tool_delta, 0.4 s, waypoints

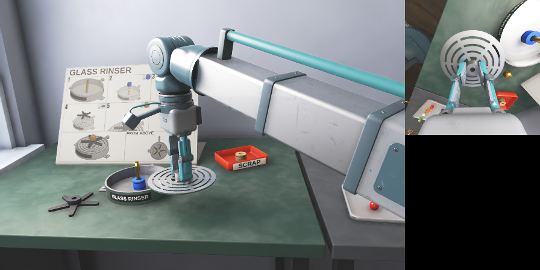R -59 274 663, 0 100 0, -51 0 86, 26. Base. Camera 362, -2 29 96, 100 6 0

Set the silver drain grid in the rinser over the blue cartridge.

R527585471500500500474
